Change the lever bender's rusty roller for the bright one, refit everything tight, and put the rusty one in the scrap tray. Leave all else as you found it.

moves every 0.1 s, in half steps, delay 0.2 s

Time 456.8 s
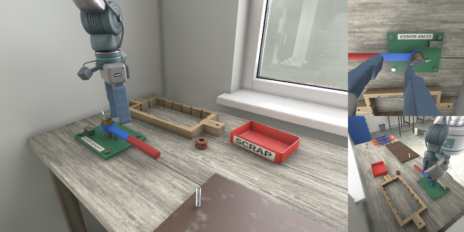C524 R459567389500600500447500585054e438438320

R453498473498478499500
R453498492499478502500
R458498520500478500500
R464498538500480500500
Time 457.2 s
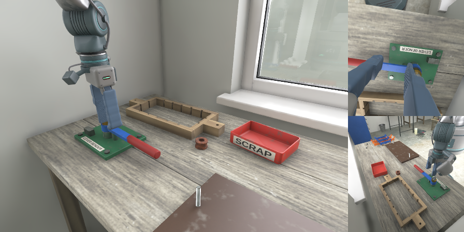C524 R450567384501600500435500576054e433434318

R480498547500480500500
R506498547501480501500
R526498538501482501500
R524496519
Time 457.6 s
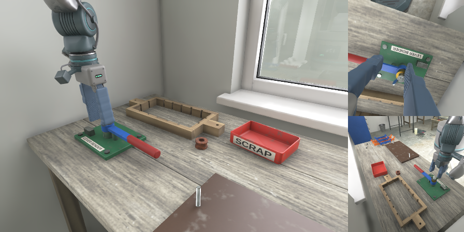C524 R444567391500600499425501566054e431439322

R512496506
R503496498
hold
hold
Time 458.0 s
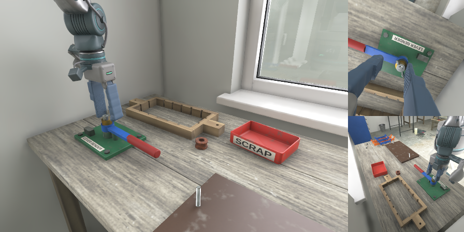C524 R448567395500600500421500561054e432441323

R502496496500500500460
R502496496500500500460
R502496496500500500460
R503498498500500500460
R503498498500500500473
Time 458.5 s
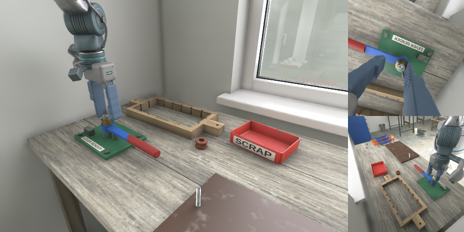C524 R448567395500600500421500561017e432441323

hold
hold
hold
R500496500500504497500
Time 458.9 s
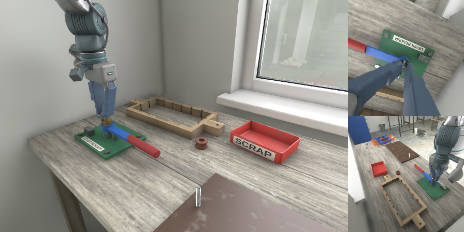C524 R448567394499600500421499561011e433441323

R501496502500518497500
R503496503499540498500
R505496503499568498500
R509496503499586499500
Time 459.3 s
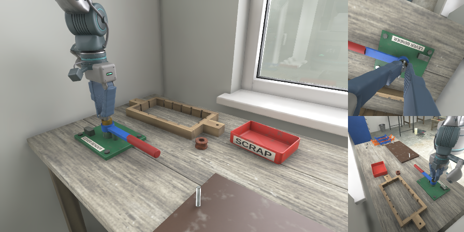C524 R449567395499600500429499571011e433441323

R510496503498596499500
R511496501498598499500
R511496499498600499500
R512496498498594500500
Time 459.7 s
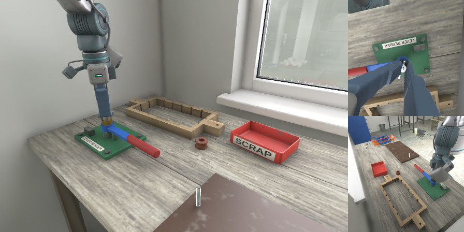C524 R450567396499600501484499599011e434442323

R510496496498584500500
R509496494498572500500
R508496493498562501500
R508496494498558501500
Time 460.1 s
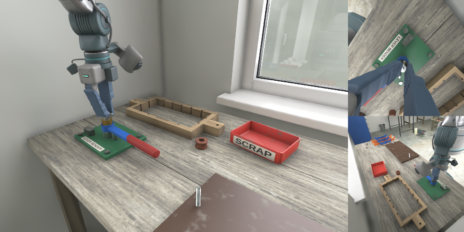C524 R451567395500600501541499591010e434442323

R508496493498556501500
R507496493498554501500
R506498492498544501500
R506498494499532501500
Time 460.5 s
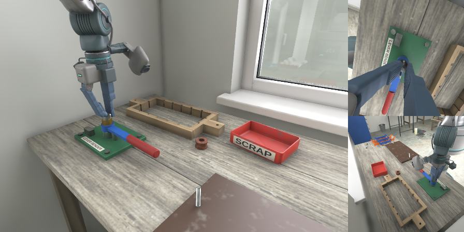C524 R452567395500600501571499571012e435441322

R505498494496518502500
hold
hold
R501496498500500500500
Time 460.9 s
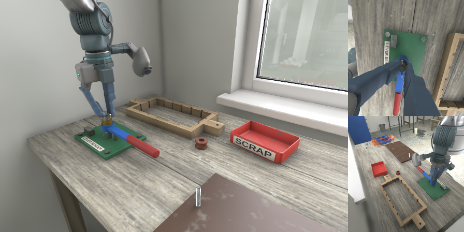C524 R452567395500600500579500561014e435442322

hold
hold
hold
R500498497500500500500
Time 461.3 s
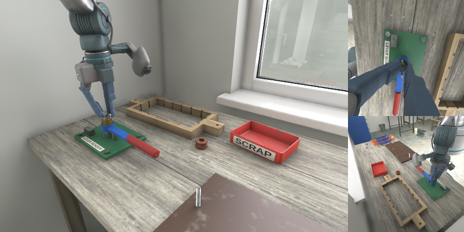C524 R452567395501600501579499562013e435441322

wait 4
R501498498499502502535
hold
hold
hold
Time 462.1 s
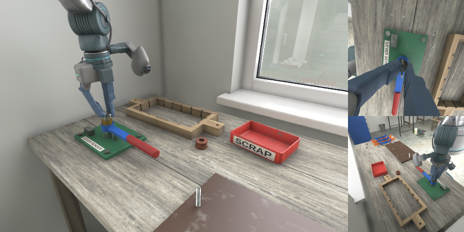C524 R452567395502600502577497563013e434441322

hold
hold
hold
hold
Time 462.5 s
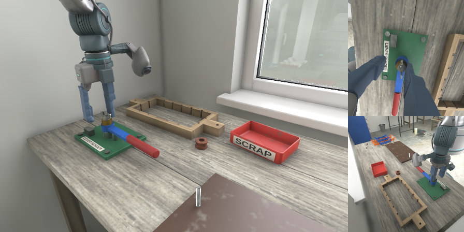C524 R452567395501600501578498562048e434441322

R502496497499502502500
R506494499499506502500
R513484500500508503500
R520466500503506502500
R538454496509508502500
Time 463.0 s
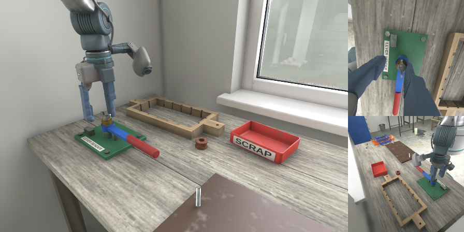C524 R453566395500600500580500560048e435441322

R563458488518512503500
R593476481525518505500
R618496477532524509500
R634510474537526512500
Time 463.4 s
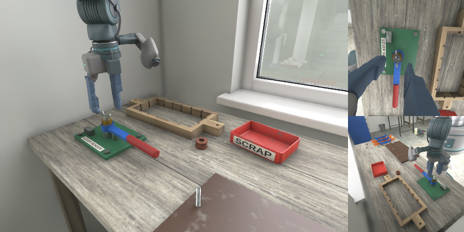C524 R465559394499599511585495553048e442434316

R640514474540528513500
R638514473539526515500
R636514472537526516500
R635514472537524516500
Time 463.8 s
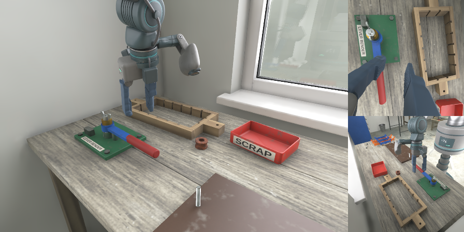C524 R489562389495594534593492537048e460434308

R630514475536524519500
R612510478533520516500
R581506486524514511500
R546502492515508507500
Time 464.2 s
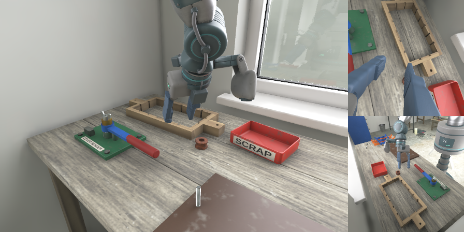C524 R515565384491582557598498519048e478442300

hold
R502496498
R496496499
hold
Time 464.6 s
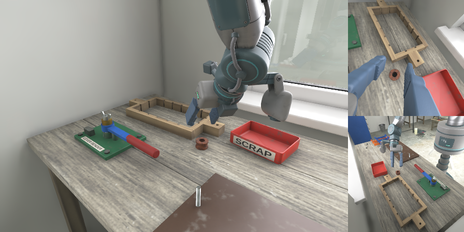C524 R524566382490576565599501514048e483446298

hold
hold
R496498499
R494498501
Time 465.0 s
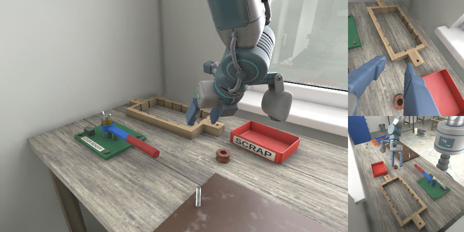C524 R524566382491576565599500514048e483446297

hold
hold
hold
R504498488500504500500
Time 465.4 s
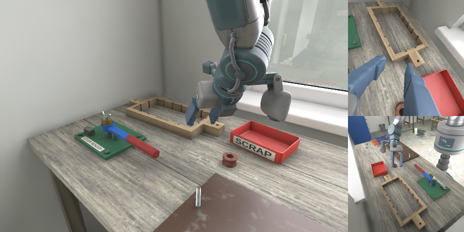C524 R524566383491576565599500514048e483446298

R514500476500508500500
R528504457500514500500
R537508444500520500500
R544508436500522500500
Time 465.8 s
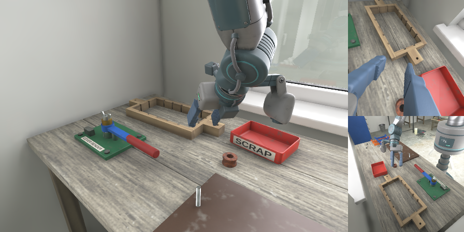C524 R527567378494576565600501509048e484445296

R544508434500522498500
R541514437500522498500
R535522445500518500500
R522538465500512500500
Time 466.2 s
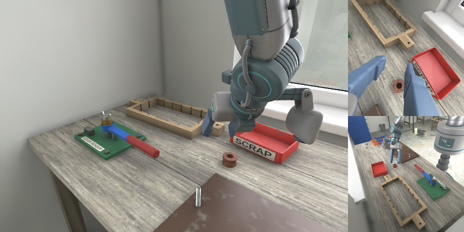C524 R536569366504576565600500493048e488443290

R508550481500506500500
R497550494
R494540499
R494526501
